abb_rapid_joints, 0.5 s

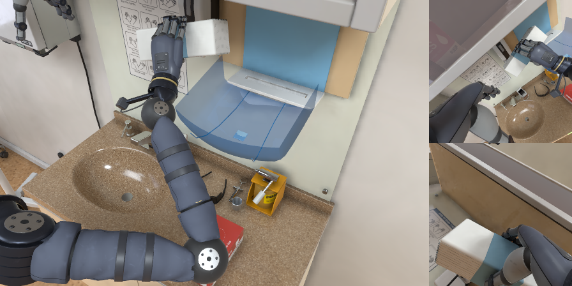R joints 64 55 -37 120 6 -31 52, 598 -188 651, 96 24 -16, 9 28 95, 77, tips 15 -1 126, 21 92 126, 4 90 125, -13 91 121, -28 98 106. L joints 156 8 -90 70 117 -103 65, 373 -32 743, 0 0 -100, -100 0 0, 96, tips 15 12 123, 21 -106 124, 4 -106 125, -13 -107 122, -28 -104 102. Torso joints 868. Camera -34 -695 1042, 63 39 -67, 53 -85 0
T_ROB_R: MoveAbsJ [64.0,55.0,-37.4,120.2,6.3,-31.2,51.6], vmax, fine, tool0;
T_ROB_R: g_MoveTo 77.4;
T_ROB_R: Set_thumb [15.4,-1.4,125.7];
T_ROB_R: Set_index [20.7,91.7,126.0];
T_ROB_R: Set_middle [4.0,90.2,125.2];
T_ROB_R: Set_ring [-12.6,90.7,121.5];
T_ROB_R: Set_little [-27.6,97.6,105.9];
T_ROB_L: MoveAbsJ [156.4,7.7,-90.2,69.9,116.6,-103.0,65.4], vmax, fine, tool0;
T_ROB_L: g_MoveTo 96.0;
T_ROB_L: Set_thumb [15.0,12.0,123.1];
T_ROB_L: Set_index [21.1,-105.6,124.2];
T_ROB_L: Set_middle [4.0,-106.2,125.3];
T_ROB_L: Set_ring [-12.5,-106.9,121.5];
T_ROB_L: Set_little [-28.1,-104.4,102.2];
Set_torso [867.9];

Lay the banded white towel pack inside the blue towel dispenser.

T_ROB_R: MoveAbsJ [94.5,71.7,-63.5,104.3,59.5,-17.7,27.8], vmax, fine, tool0;
T_ROB_R: g_MoveTo 62.8;
T_ROB_R: Set_thumb [12.6,28.8,125.8];
T_ROB_R: Set_index [20.1,79.6,127.3];
T_ROB_R: Set_middle [4.3,84.9,125.2];
T_ROB_R: Set_ring [-12.1,89.0,122.2];
T_ROB_R: Set_little [-27.5,95.8,106.7];
